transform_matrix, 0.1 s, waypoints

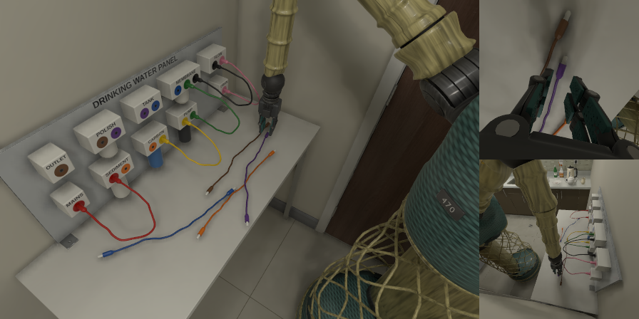R 344 -672 66, -3 -4 -100, -83 55 0, 30. Base. Camera 683 231 867, -17 -67 -72, -98 20 4
matrix: -0.552 -0.834 -0.027 0.344 -0.833 0.553 -0.037 -0.672 0.046 0.002 -0.999 0.066; gripper: 0.030
base: 0.000 0.000 0.000

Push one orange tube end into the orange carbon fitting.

matrix: -0.552 -0.834 -0.026 0.345 -0.833 0.552 -0.038 -0.672 0.046 0.001 -0.999 0.045; gripper: 0.027
